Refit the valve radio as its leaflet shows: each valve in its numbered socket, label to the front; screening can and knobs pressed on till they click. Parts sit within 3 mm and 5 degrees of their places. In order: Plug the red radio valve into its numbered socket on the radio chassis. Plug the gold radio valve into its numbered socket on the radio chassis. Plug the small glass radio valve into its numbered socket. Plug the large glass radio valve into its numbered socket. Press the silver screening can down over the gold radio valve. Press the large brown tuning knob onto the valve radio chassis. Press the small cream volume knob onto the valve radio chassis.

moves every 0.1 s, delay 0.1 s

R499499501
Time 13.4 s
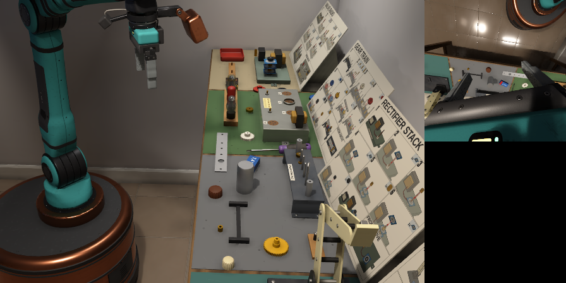C531 R458610515500600500466500594110

R500500504
R503502510500500500495
R508506521500501500500
R515511534500502500494
R522516547500503500500
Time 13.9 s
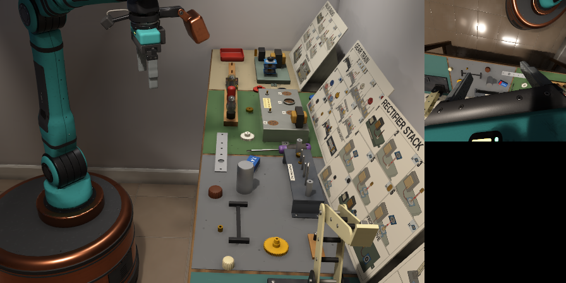C531 R460611519500600500466500594099

R527520556500503499495
R529521562500503499500
R529521564500503499495
R530522564500504499500
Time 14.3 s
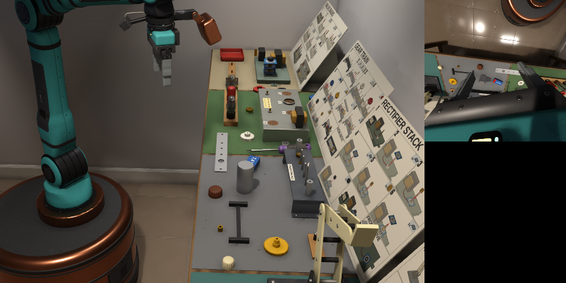C531 R468618536500600500469500595089

R531522564500504499495
R531523564
R531523564501503500495
R531523564501503500500
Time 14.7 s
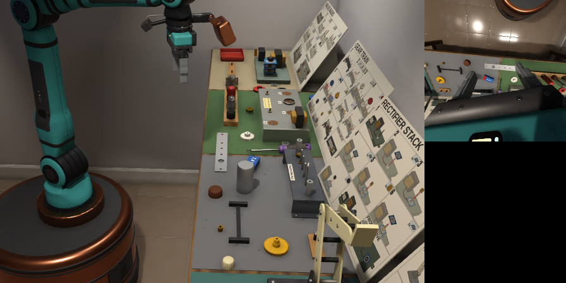C531 R479625556500600499473501596079

R530522564501504500495
R531522564501504499500
R530522565501504499495
R531523565
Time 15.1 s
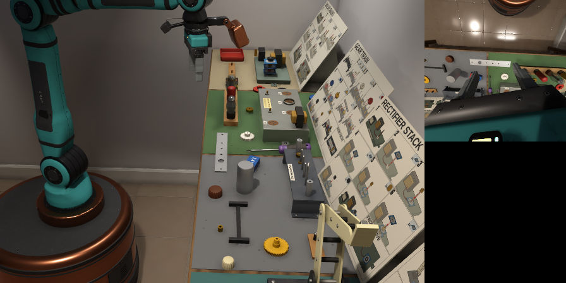C531 R489633577499600499477500597069

R531523565500503499495
R531523564500503499500
R531523564501504499494
R531523564501504499500
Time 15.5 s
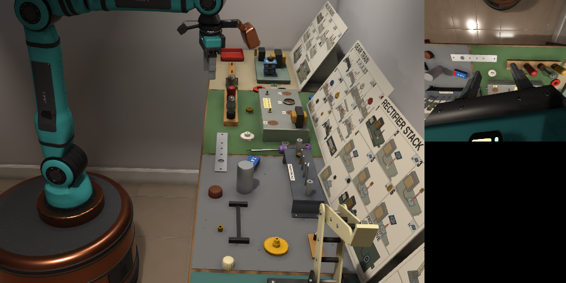C531 R499641597500600499480501598058

R531524564501504500496
R530525563501503500500
R529528561501503500500
R525531553501503499500
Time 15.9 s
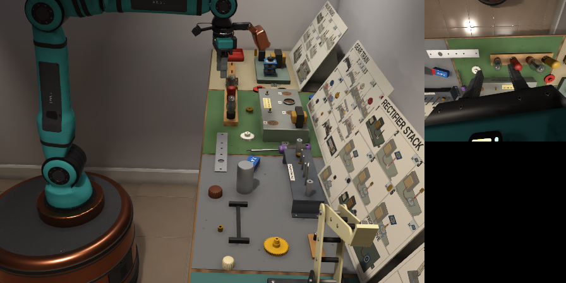C531 R509649617499600499484501599054

R520533543500503499500
R513530529
R507524516500502500497
R503515507501501500500
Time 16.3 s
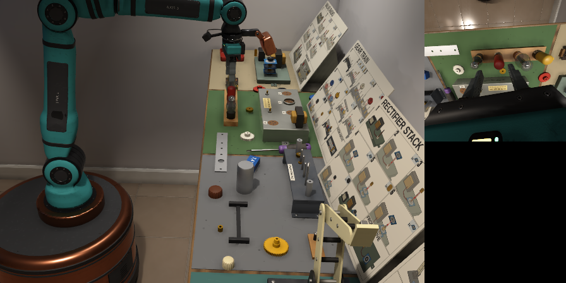C531 R516659630500600499487501599054

hold
hold
R499500500
hold
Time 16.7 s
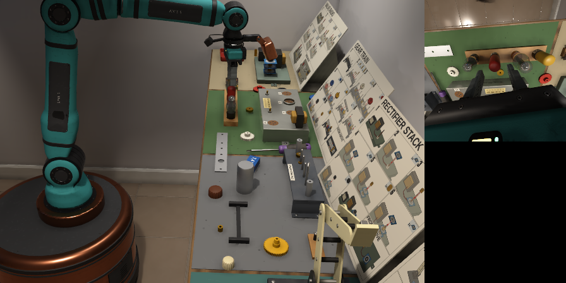C531 R517662631500600500488500599051

hold
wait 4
R498497500
hold
hold
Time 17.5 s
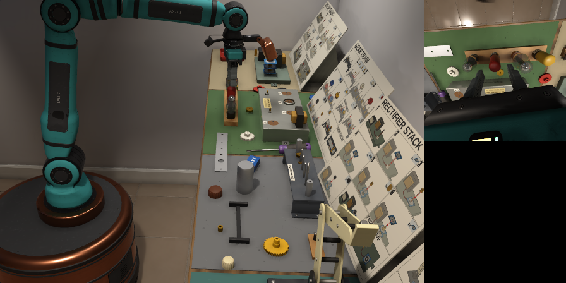C531 R517662631500600500488500599051

hold
hold
R499504500
R499511500500499500500
R499523500
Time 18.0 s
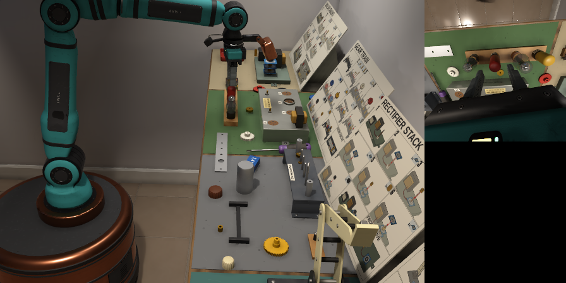C531 R516663631500600500488500599051

R499532500
R499536500500499499500
R499533500
R499525500
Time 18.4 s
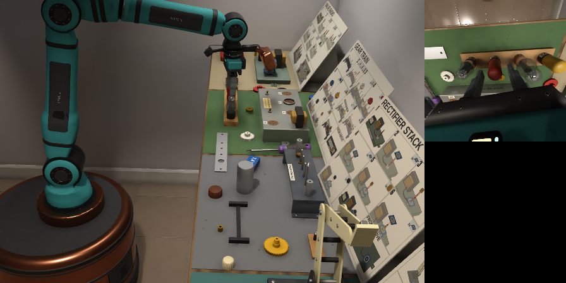C531 R517674631500600500487500599051

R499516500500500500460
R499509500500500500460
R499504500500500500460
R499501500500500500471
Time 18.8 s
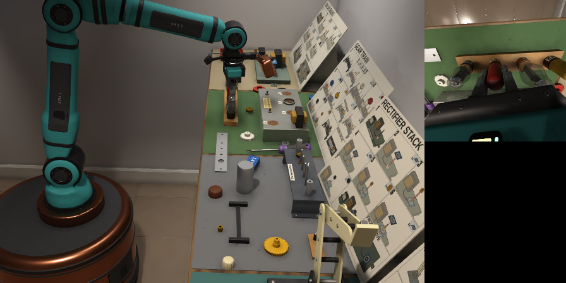C531 R517678631500600500486500599029

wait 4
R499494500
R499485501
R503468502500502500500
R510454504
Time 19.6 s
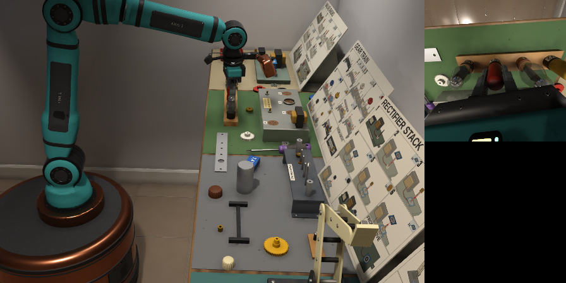C531 R517676631500600500486500599029

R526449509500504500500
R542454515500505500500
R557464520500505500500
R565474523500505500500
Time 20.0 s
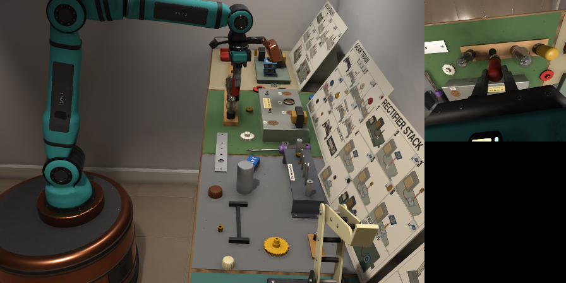C531 R525661634500600500491500600028

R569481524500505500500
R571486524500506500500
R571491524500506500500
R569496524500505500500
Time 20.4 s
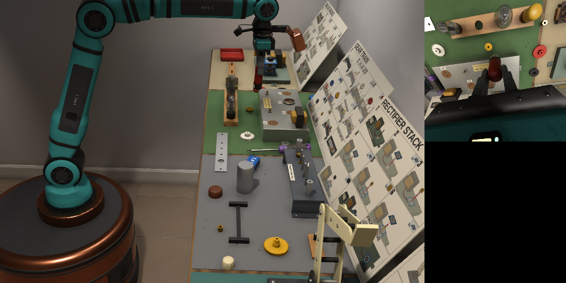C531 R548655641500600500497500600028

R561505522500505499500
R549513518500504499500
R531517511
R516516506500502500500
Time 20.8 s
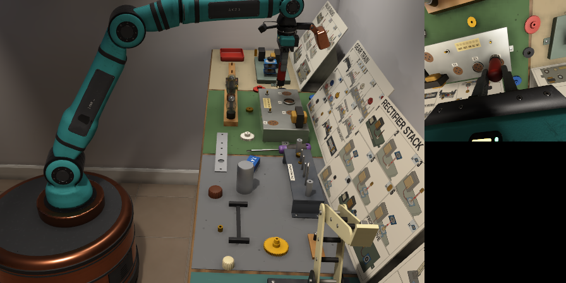C531 R567657648500600500502500600028

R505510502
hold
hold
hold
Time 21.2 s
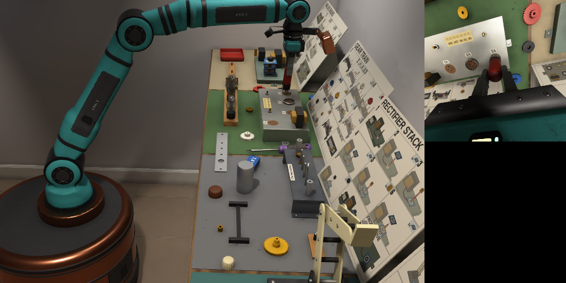C531 R570660649500600500504500600028

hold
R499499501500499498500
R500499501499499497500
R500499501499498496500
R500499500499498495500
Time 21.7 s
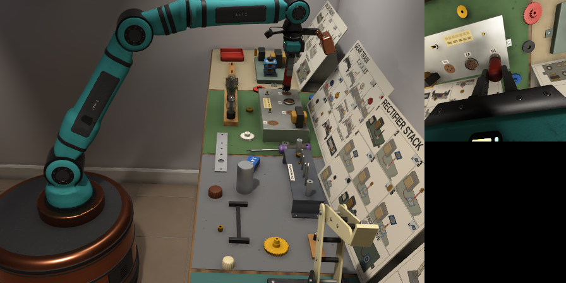C531 R570661649501600500503500600028

R500501500
R499503500
R499506501
R499506501
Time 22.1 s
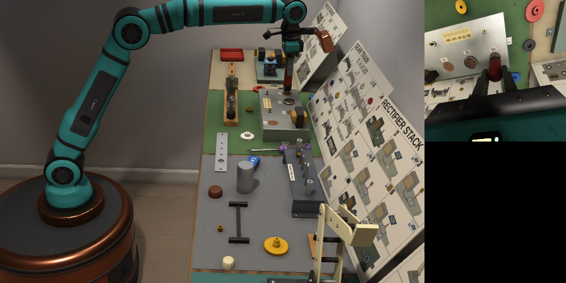C531 R570662649505600499501501600028

hold
hold
hold
R499502500
R499505500
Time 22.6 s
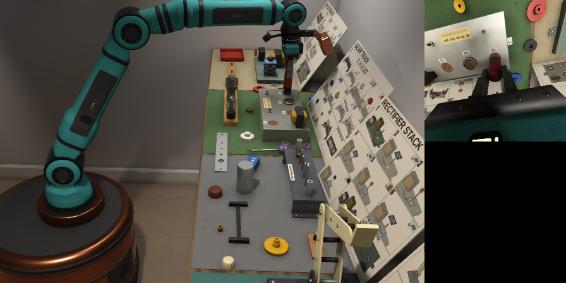C531 R570663649505600499501501600028

R499507500
R499507501
R498505501
hold
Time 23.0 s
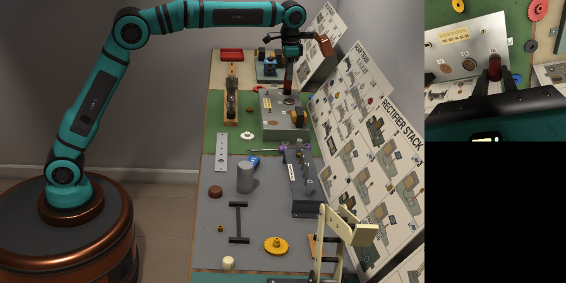C531 R570665649505600499501501600028

hold
hold
R499500501
R499498501
hold
hold
R498497501
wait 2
R498498501500500500522
R498499501
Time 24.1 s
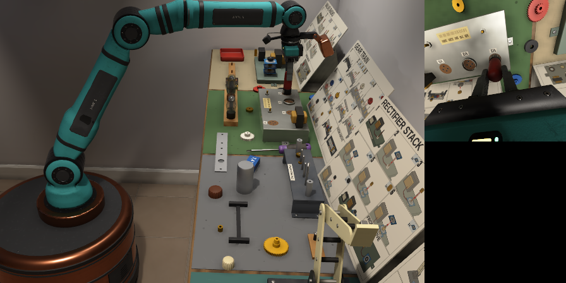C531 R570665649505600499501501600038

hold
hold
hold
hold
hold
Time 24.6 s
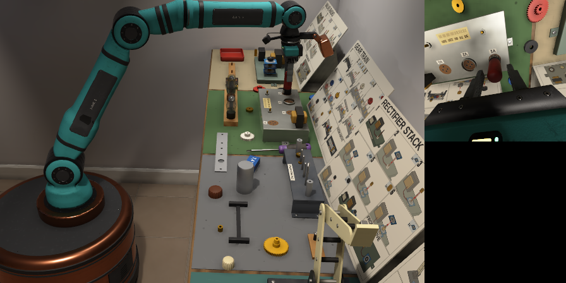C531 R570665649505600499501501600050

hold
R499492500500499500500
R498485501500498500500
R490475503500495500500
R478470507499491501500
R460474513499488501500
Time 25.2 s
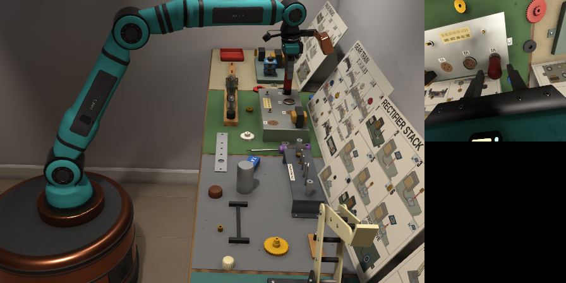C531 R569661649505600499498501600050

R444483519499485501500
R433494522500484502500
R429499523500484502500
R429501523500484502500
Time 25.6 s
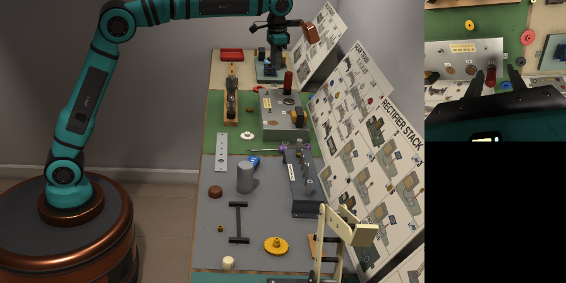C531 R552656655504600499482502598050

R429502524500484502500
R429503523500484502500
R433505522501484502500
R447514517501486502500
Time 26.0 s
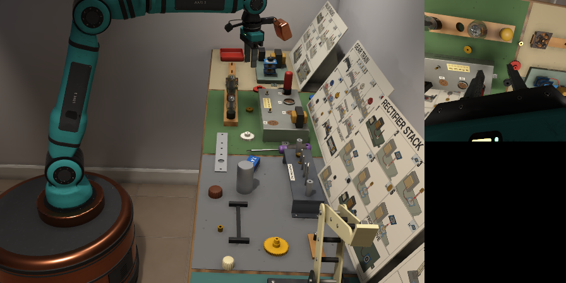C531 R530657662502600499465502593050

R464522511501489502500
R482525506500493501500
R492520503500496501500
R497512501
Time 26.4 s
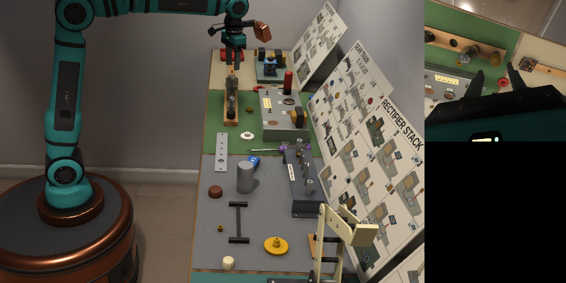C531 R518664666500600500453501588050

hold
R499501499
hold
hold
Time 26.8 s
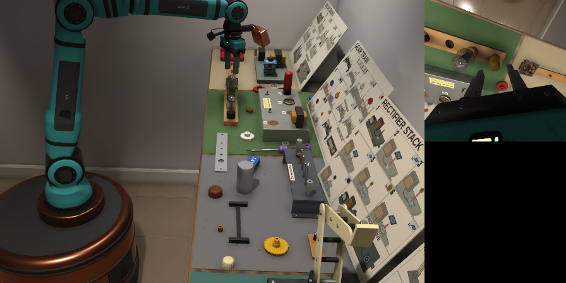C531 R518666666500600500452500588050

hold
R499503500
R499509500
R499519500
R499527499500501500500
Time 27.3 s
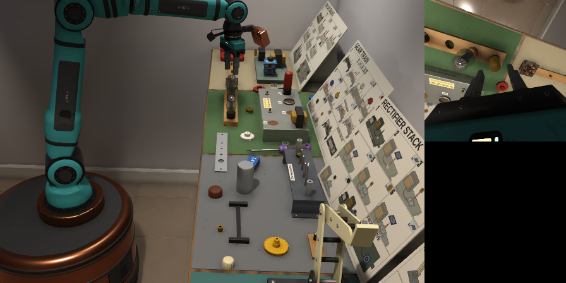C531 R518668666500600500453500588050

R499530499
R499528499
R499520500
R499513500500500499460
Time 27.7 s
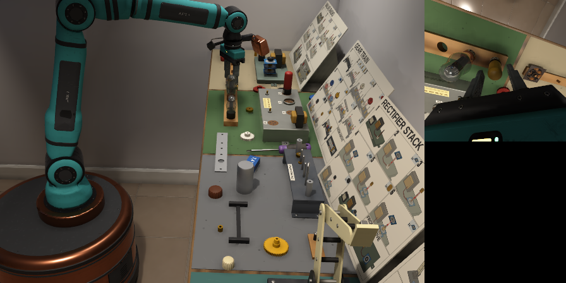C531 R518677666500600500453500588050

R499507500500500499460
R499503500500500500460
R499501500500500500471
hold
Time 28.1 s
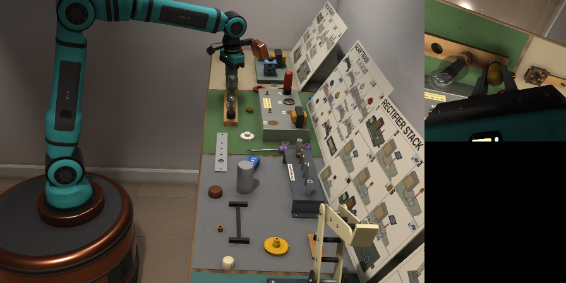C531 R518680666500600500453500588029

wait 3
R499495500
R499487499500501500500
R502471498500503500500
R506457494500505500500
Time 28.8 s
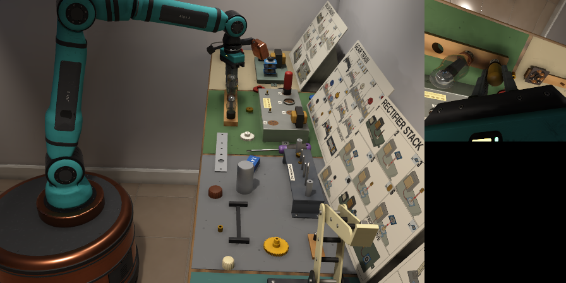C531 R518677666500600500454500589029

R519451486500508500500
R532454476500510500500
R545464467500511500500
R553473461500512500500
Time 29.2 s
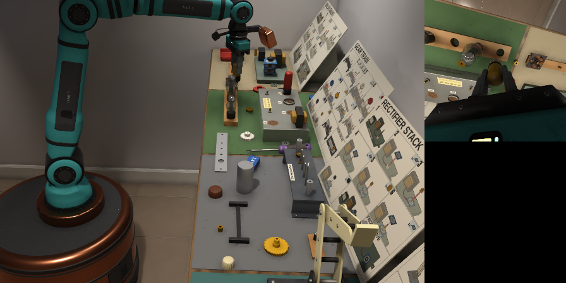C531 R527662660500600500463500593029

R556482459500512500500
R558486458500512500500
R558489457500512499500
R558491457499512499500
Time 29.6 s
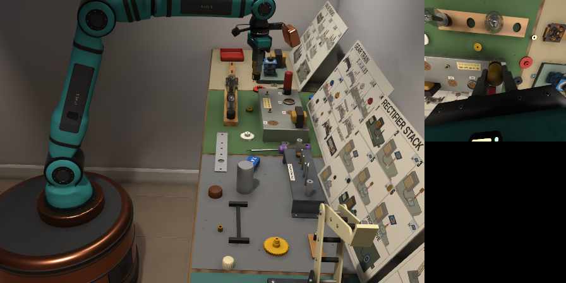C531 R545657647500600501476499597029

R557494458499512499500
R554498460499511500500
R547506466500510500500
R537513473500509500500
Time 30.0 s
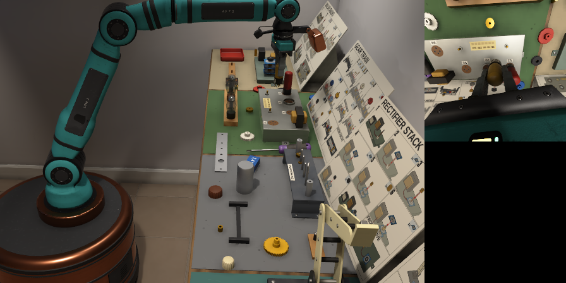C531 R563656634500600500489500599029

R523516483
R511515492499504499500
R503509497
hold
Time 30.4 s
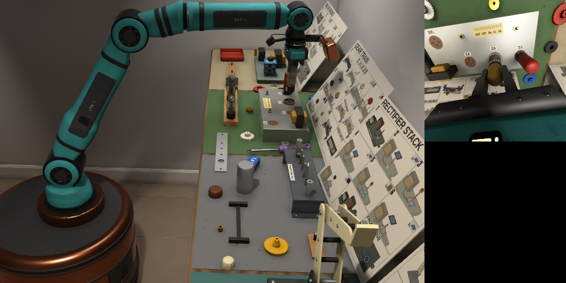C531 R569662629500600500495500600029

R499501500
hold
hold
hold
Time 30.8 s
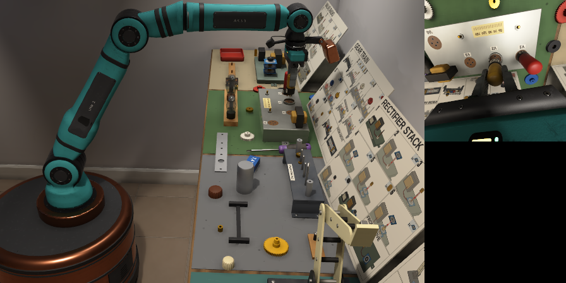C531 R569662629500600500495500600029

R499502501
R499507501
R499513501
R498516501
R498514500
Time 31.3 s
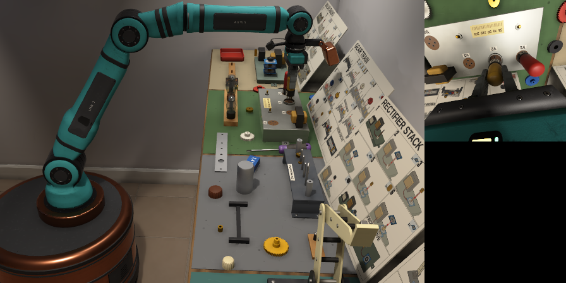C531 R569666629500600500495500600029

R498511500
R499508500
R499506501
R499503501
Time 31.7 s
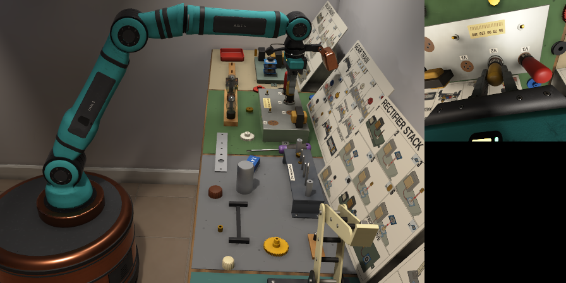C531 R569670629500600500495500600029

hold
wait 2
R499501500
R499504500
R499507500
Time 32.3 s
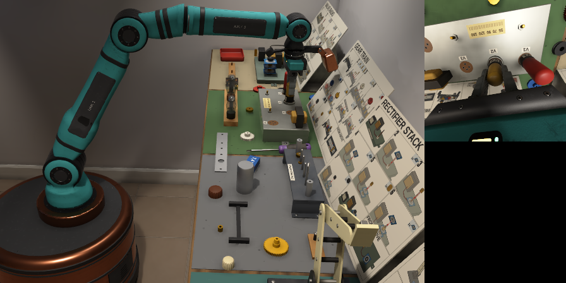C531 R569671629500600500495500600029

R499507501
R498505501
hold
hold
hold
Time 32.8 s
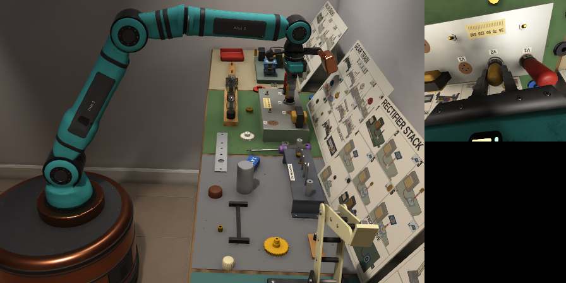C531 R569672629500600500495500600029

R499502500
R499500500
R499498500
R499497501500500500500
hold
hold
hold
R499498501500500500521
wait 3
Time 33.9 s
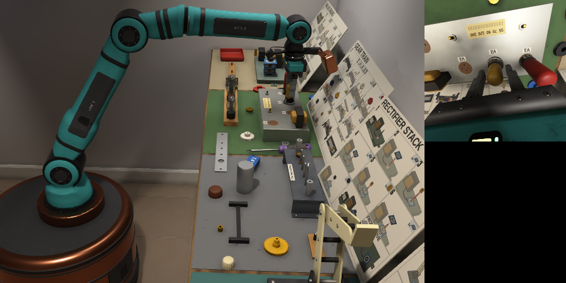C531 R569672629500600500495500600050

R498499500
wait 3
R493497499500501500500
R485494496500502500503
R469488492500505500500
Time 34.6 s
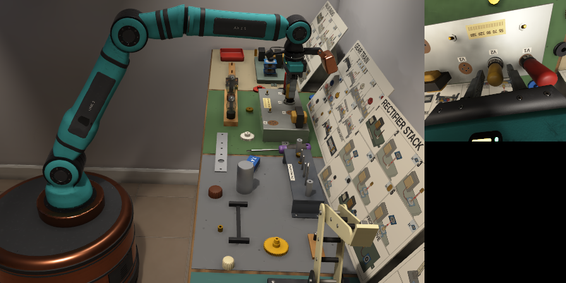C531 R569672629500600500495500600050

R455483487500508499504
R442478484500510499500
R434476481500511500500
R431476481500512500500
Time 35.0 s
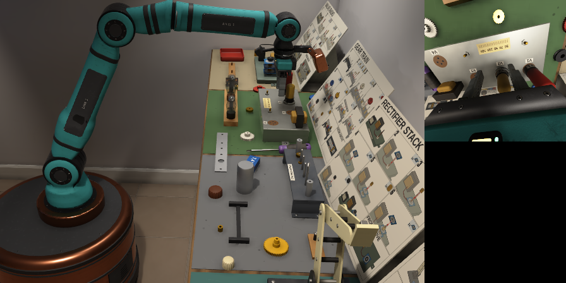C531 R555667625501600500504500600054

R430477480500512500503
R429479480500513500500
R430483480500513501500
R438492483500512501500
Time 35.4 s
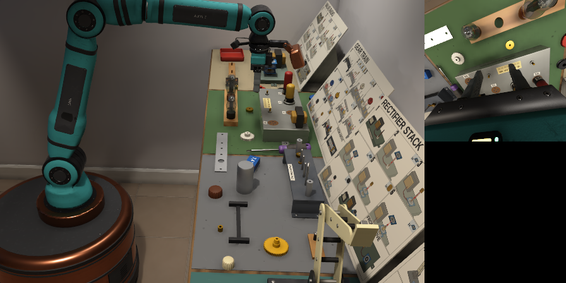C531 R532660618501600500517500598057

R449502486500510501500
R466510491499508500500
R481512495
R492509499
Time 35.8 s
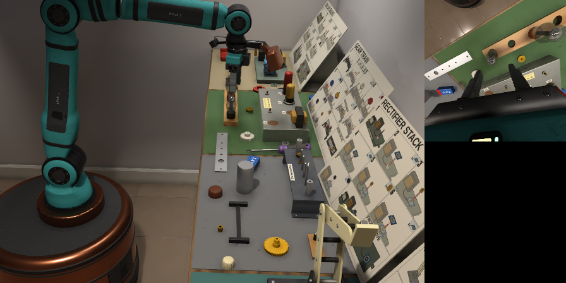C531 R517661614500600500529500596057

hold
hold
hold
hold
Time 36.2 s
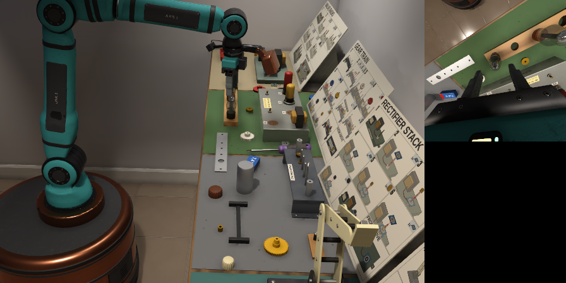C531 R516663614500600500530500596057

R499504500
R499511500
R499523500
R499532501
R499535501
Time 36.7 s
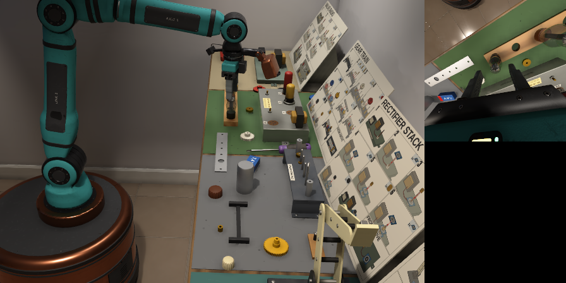C531 R516669613500600500529500596057

R499533501
R499524500
R498516500500500500460
R499508500500500500460
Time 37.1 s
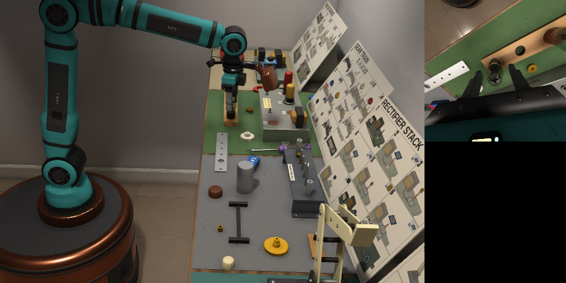C531 R516678614500600500529500596050

R498504501500500500460
R499502501500500500490
R499502501500500500490
R499502501501500500490
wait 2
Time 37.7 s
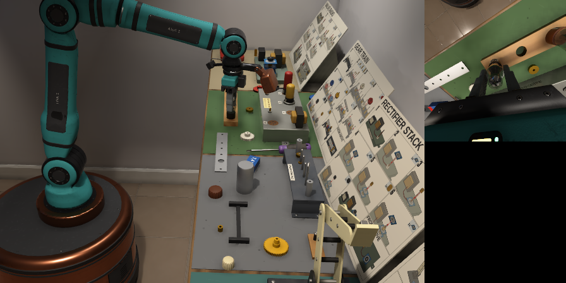C531 R516679613500600500529500596035

R499502501500500500500
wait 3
R499496500
R499487500500499500500
R502471500500498500500
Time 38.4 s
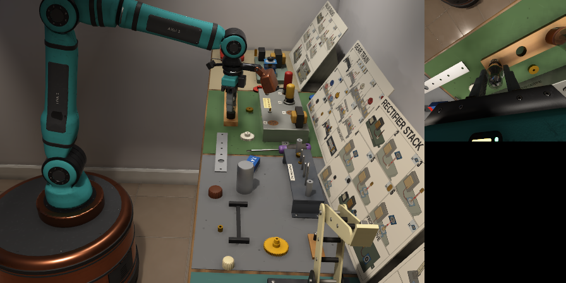C531 R516679614500600500529500596035

R508456500500496500500
R524450499500494500500
R541453497500493500500
R556462496500492500500
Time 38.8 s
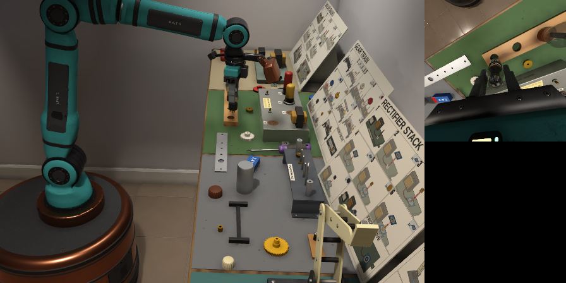C531 R520666613500600500525500597035

R565472495500492500500
R569480495500492500500
R571486494500492500500
R572491494500492500500
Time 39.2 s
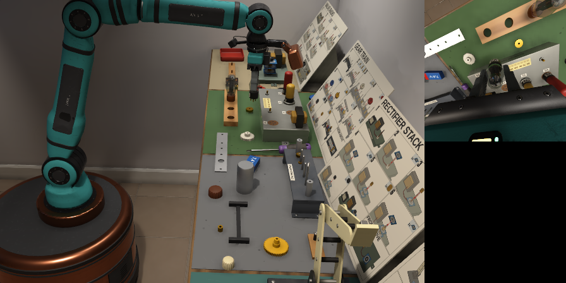C531 R541657612500600500516500599035

R570496494500492499500
R560505495500492499500
R548512497500493499500
R530515498
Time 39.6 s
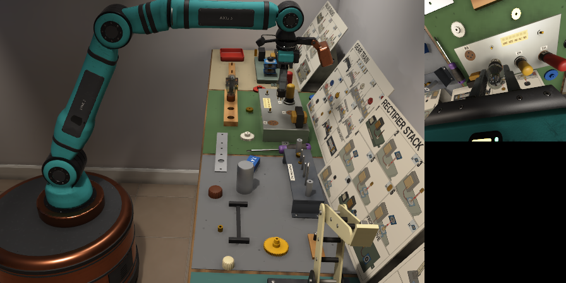C531 R563657610500600500507500600035

R515514499500497500500
R505509500
R500504500
hold
